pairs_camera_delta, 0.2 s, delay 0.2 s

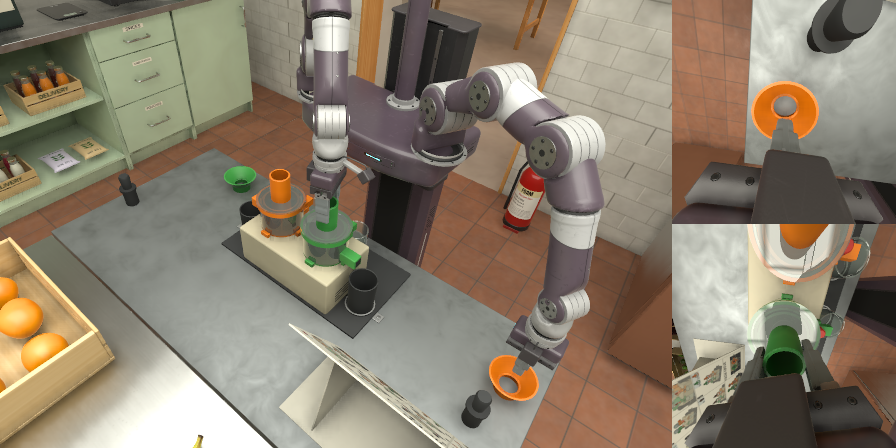R -19 -34 973, -4 73 69, 36 -63 69, 50. L 390 301 903, -4 73 68, -78 -45 44, 0. Base. Camera 903, 4 -73 -68

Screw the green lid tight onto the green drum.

R: position x=+0 y=+0 z=+1 rotation rx=+0.3 ry=+1.9 rz=+2.4 grip=-10 | L: position x=+0 y=+0 z=+0 | base forward=+0 left=+0 turn_left=+0.0
